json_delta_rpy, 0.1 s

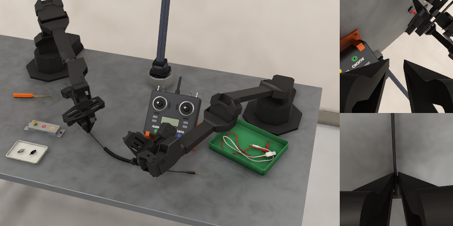R 384 -125 21, -7 -4 -100, 88 -48 -4, 4. L 462 111 129, -74 -62 -26, 26 -62 74, 17. Camera 1545 668 1233, -71 -29 -64, -36 93 -2

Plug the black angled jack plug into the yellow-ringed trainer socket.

{"right": {"position": {"x": 1.0, "y": 1.3, "z": 16.9}, "rotation": {"roll": 0.4, "pitch": -0.3, "yaw": 0.5}, "grip": 0.00}, "left": {"rotation": {"roll": -0.2, "pitch": 0.0, "yaw": -0.1}}}
